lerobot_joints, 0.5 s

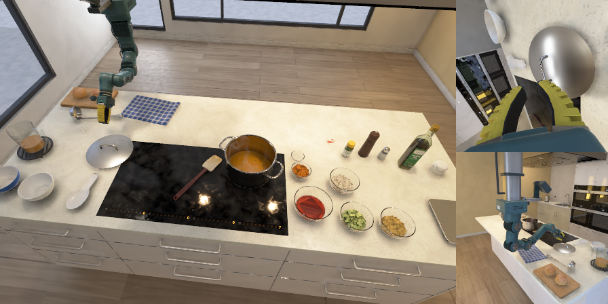R joints -15 -7 67 55 -10 -65 102, 589 61 1055, 77 4 -63, -63 -4 -78, 24. Torso joints 345. Base. Camera 1525 845 1985, -66 -8 -75, -13 99 1
{"j1.pos": -15.4, "j2.pos": -6.8, "j3.pos": 66.9, "j4.pos": 55.0, "j5.pos": -10.4, "j6.pos": -65.3, "j7.pos": 101.8, "grip.pos": 26, "t1.pos": 345.1, "forward.pos": 0.0, "left.pos": 0.0, "turn_left.pos": 0.0}

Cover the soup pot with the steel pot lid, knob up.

{"j1.pos": -15.2, "j2.pos": -1.0, "j3.pos": 57.1, "j4.pos": 47.9, "j5.pos": -11.4, "j6.pos": -54.2, "j7.pos": 104.0, "grip.pos": 25, "t1.pos": 345.1, "forward.pos": 0.0, "left.pos": -0.1, "turn_left.pos": 0.0}
